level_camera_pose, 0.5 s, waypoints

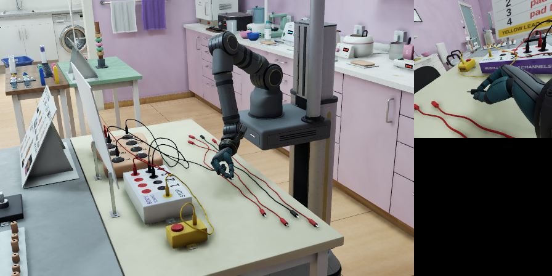R 43 632 1399, 34 49 -80, -91 -3 -40, 1, tips 13 29 105, 13 48 106, 5 37 54. Base. Camera 1456, -1 34 94, 100 4 0
R511658600534549420409497460001t500500500i500500500m500500500 B500500500

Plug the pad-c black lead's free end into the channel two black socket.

R491636597521584450418487444000t501509498i501491497m500500501
